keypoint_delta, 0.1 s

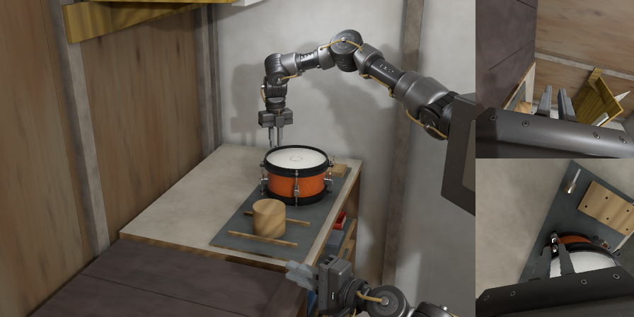R 112 672 1702, 1 100 0, 96 -1 28, 16. L 92 631 889, -78 2 63, -1 -100 1, 14. Camera 821, -1 39 92, 100 3 0

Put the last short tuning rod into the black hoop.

R506482503500499501500499500 L500500500
